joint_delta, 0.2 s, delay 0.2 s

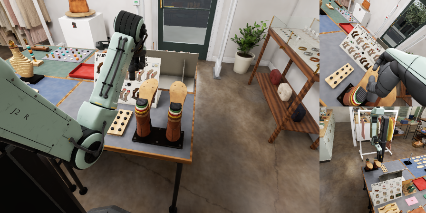R joints -84 15 121 17 -102 -20, 55 508 339, 0 0 -100, -39 92 0, 9, tips 23 36 128, 24 76 130, 8 52 90, -13 48 80. Torso joints 800. Base. Camera 382 -43 714, -27 71 -65, 93 36 1

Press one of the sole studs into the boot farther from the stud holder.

R501500501500499499501i500500500m500500500r500500500 B418500498
